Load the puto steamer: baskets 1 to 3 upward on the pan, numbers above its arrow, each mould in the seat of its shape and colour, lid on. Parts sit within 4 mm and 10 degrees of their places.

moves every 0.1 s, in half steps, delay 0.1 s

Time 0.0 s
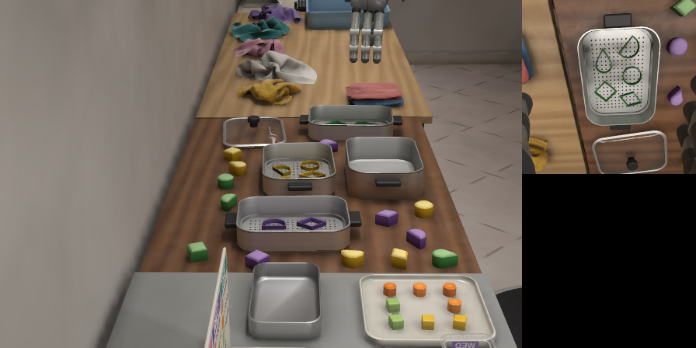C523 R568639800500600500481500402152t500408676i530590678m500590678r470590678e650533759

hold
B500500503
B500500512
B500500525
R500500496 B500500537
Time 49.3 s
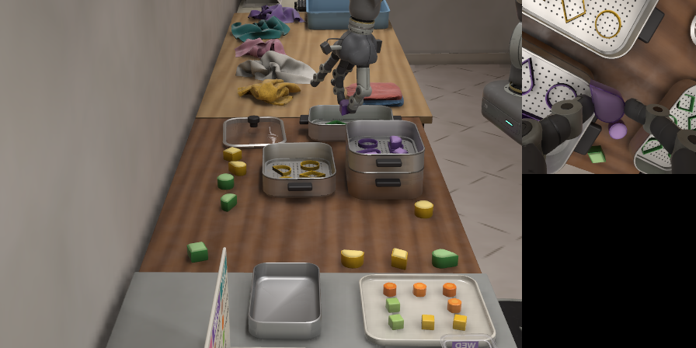C523 R550655735486599508466487593029t500473676i530614666m500525678r470613667e629526694

R516486459500548500500e528498476
R516488459502550499500
R520494451504556499500
R521498445502562499500
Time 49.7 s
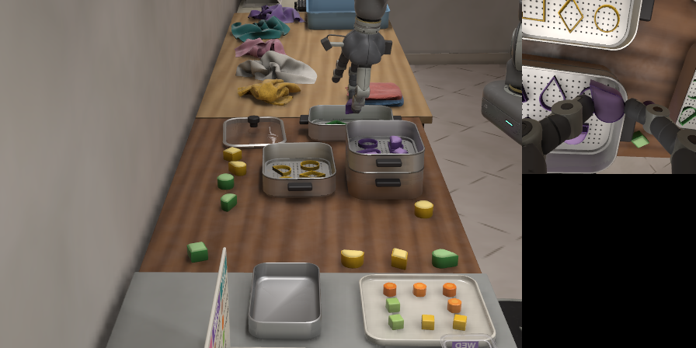C523 R554653726490598515505486599029t500473676i530614666m500525678r470613667e635527685

R525508440502568499500
R523520438502572499500
R522542444502566499500
R517564455502554499500
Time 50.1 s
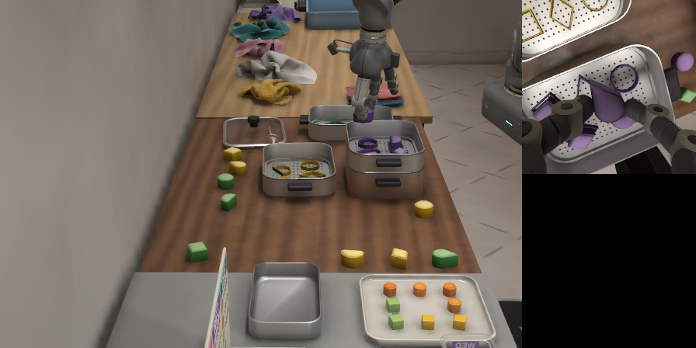C523 R559658712500598520554484583029t500473676i530614666m500525678r470613667e634536663

R511564472500534498500
R505546487498514500500
R502524499
hold
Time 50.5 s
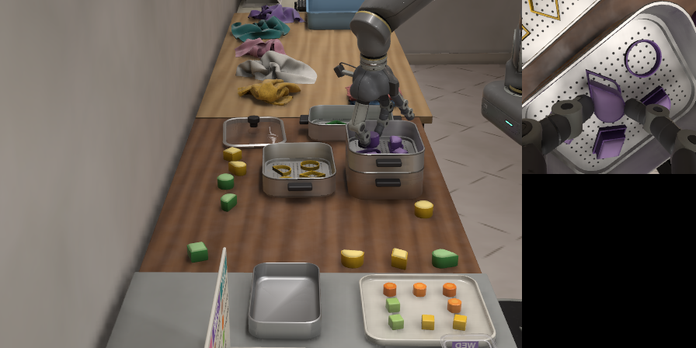C523 R561668709504598520567483572029t500473676i530614666m500525678r470613667e628543655

R500500500
hold
hold
R500506500t500504499m500495499r500501499
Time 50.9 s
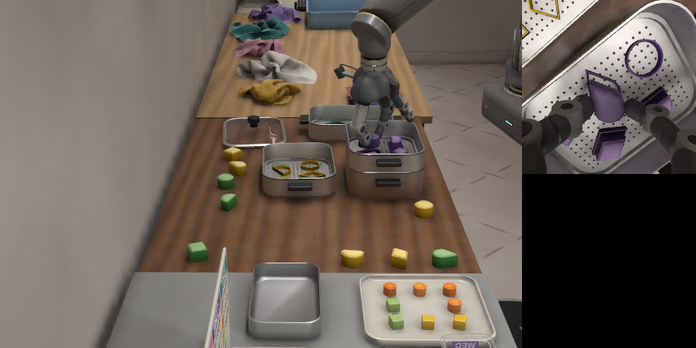C523 R561668709503598519566483573029t500473676i530614666m500525678r470613667e628543656

R500516500t500503499i500501499r500502499
R498520500i500502498m500496499r500503498
R498518500i500503498r500503498
R500512500i500500499r500502498
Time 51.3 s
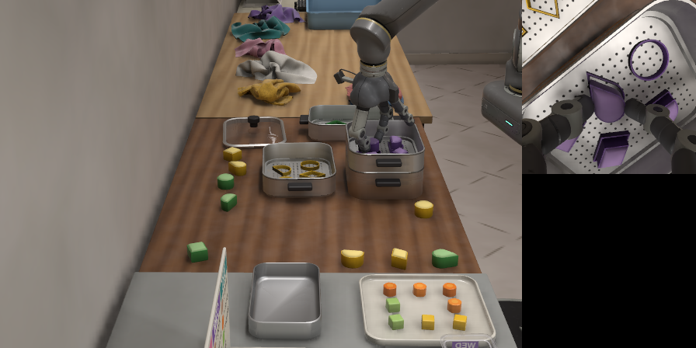C523 R561672708504598519566483573029t500473676i530615665m500526678r470616665e626545655

R500508500t500502499m500496499r500502498
R500506500t500501500i500499500m500498500r500501499
R500504500t500499500i500501500m500501500r500502499
R500502500t500498500m500502500
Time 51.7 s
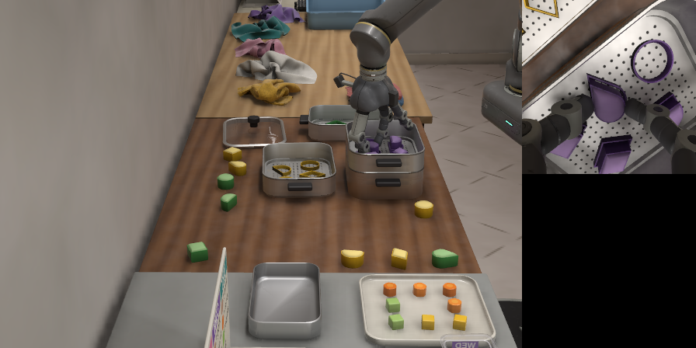C523 R561674708503598519566483573031t500472676i530615665m500526679r470613667e625545654

Rt500497500m500503500
R500500500502500499500
hold
R500500500500500500500t500499500i500503497r500503498
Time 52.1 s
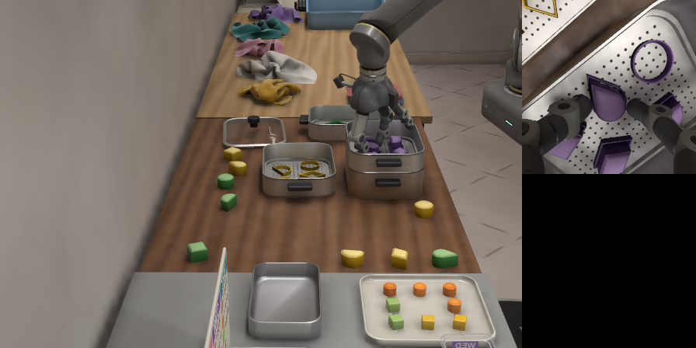C523 R561674708504598520566482573036t500470676i530615665m500529679r470615665e625546653

Ri500506495r500506495
R501484504i500508493m500499500r500506494
R502464511t500499500i500507495m500500499
R508444537498506501500t500493500i500504496m500506500r500505496
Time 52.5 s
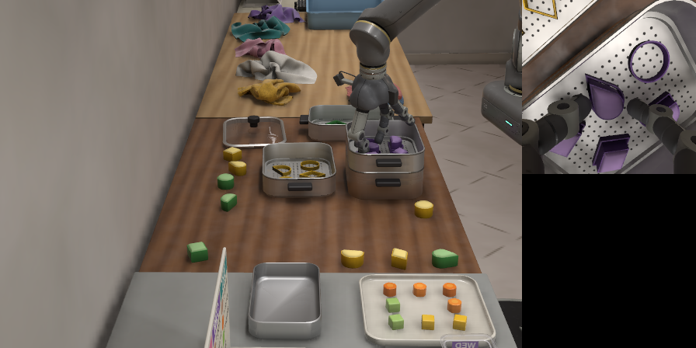C523 R561670709504598520566483573036t500469676i530622659m500529678r470618663e627544655

R514432571497512503500i500502498m500506500r500508493
R518442597495516503500i500501499m500505500
R522462612495518503500i500505496r500504496
R523486621497520503500
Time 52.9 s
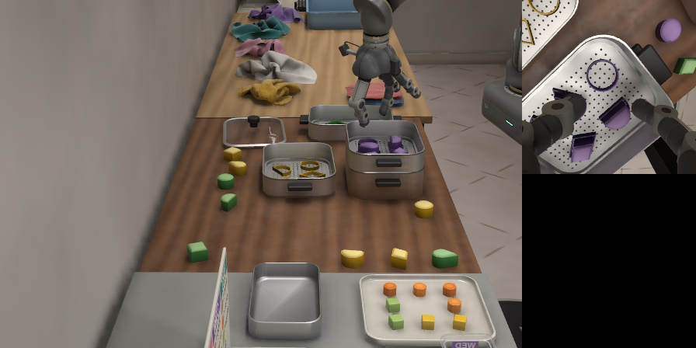C523 R565658729503599516575487565048t500463676i530623659m500535678r470624658e628536667

R524506621497520503500i500502498e443496548
R521530608497518503500r500504496e420522526
R517550591499516504500e402546507
R513566573501512504500e399554509
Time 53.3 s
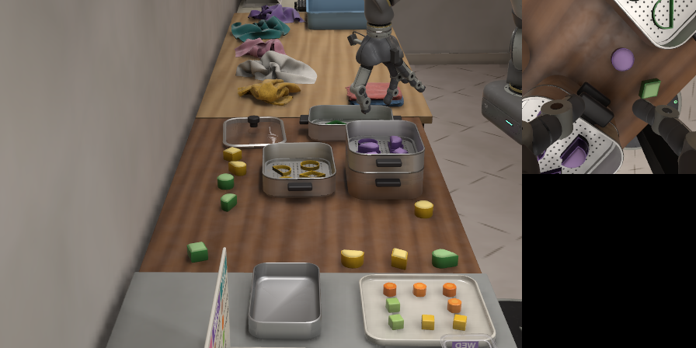C523 R570666755502599512584492554049t500463676i530624657m500535678r470622660e611540675

R508582551501508502500e411546526
R505584530500504502500e432536535
R504564511e458524523
R502538500e477514509
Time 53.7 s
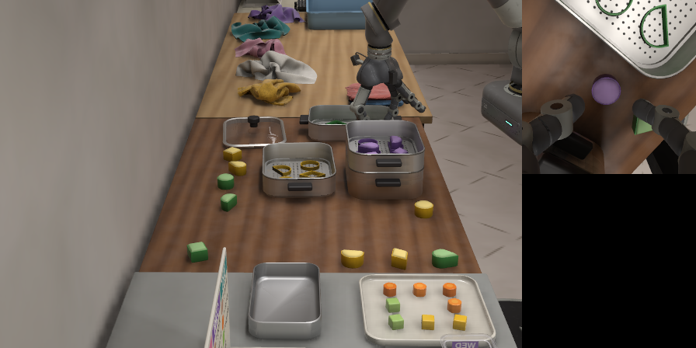C523 R571680761502599511586493551049t500463676i530624657m500535678r470622659e595548681

R501516496502500500500e492504500
hold
hold
R498514500502502500500
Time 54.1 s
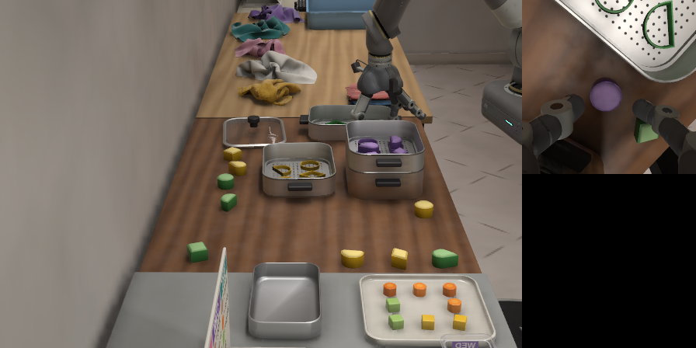C523 R571683761501599512586493551049t500463676i530624657m500535678r470622659e594549681

R498526500t500502500m500499500r500503497
R498532500t500505499i500497502m500494499r500501499
R500532498i500500499m500496500r500503497
R500522500t500506500i500501499m500495500
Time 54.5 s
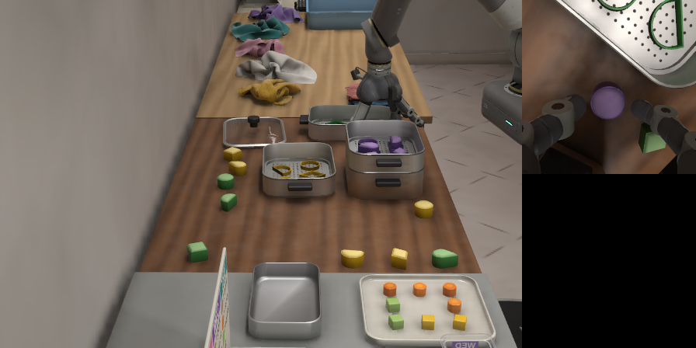C523 R571689760502599513586492550042t500466676i530622658m500531678r470621660e590552683

R500512500t500505500m500496500
R500506500t500505500m500495500
Rt500501500m500499500
Rt500503499i500497503m500495498r500502498
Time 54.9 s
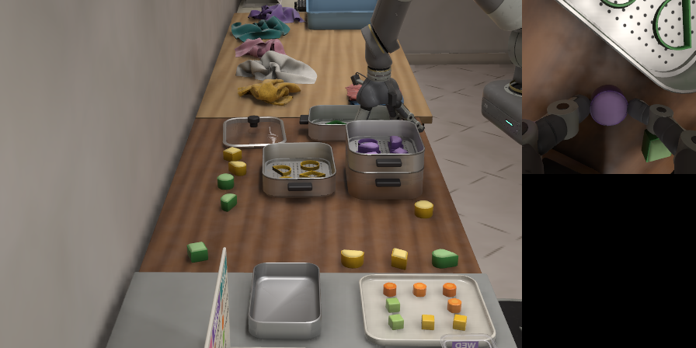C523 R571691760501599513586492550037t500469676i530625657m500529678r470621660e589553683

Ri500493506m500494498r500498502
R500498500t500504499i500493506m500493498r500496503
R500482500i500492506r500496503
R500460498i500492506r500496503
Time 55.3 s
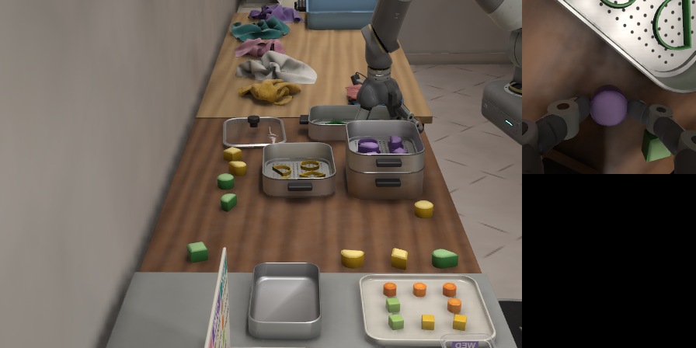C523 R570689760501599513586492550035t500470676i530617663m500528678r470616664e590552683

R499432494500498500500i500492506r500494504
R496410489500496498500i500492505m500494499
R490402473503490497500r500495503
R486406454504482493500i500496502r500495503
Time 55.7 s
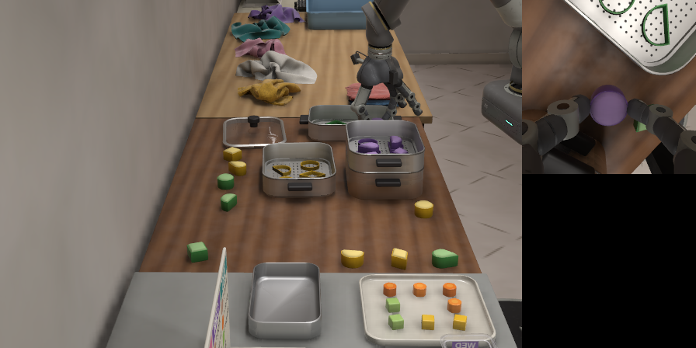C523 R570671757501599514584491554035t500470676i530607670m500528678r470610668e603544675

R481420432506474491500i500497502r500495503e590468458
R473436415509468490500e600456485
R470464402509464488500e581470487
R469494396511462488500e550500465
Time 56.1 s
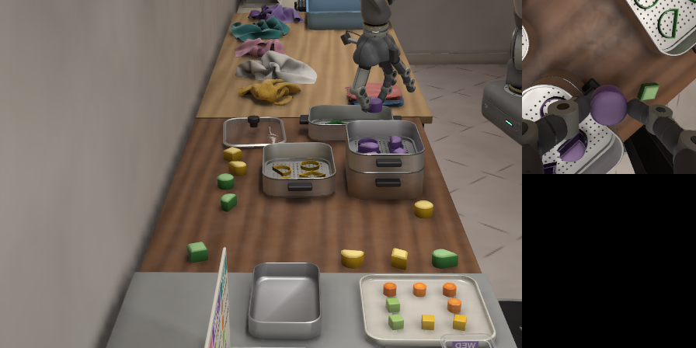C523 R565657740504598521568482571035t500470676i530605672m500528678r470606671e623537668

R472528411511466490500
R480552436508476494500
R489552467503488497500r500498501
R496538489500496500500
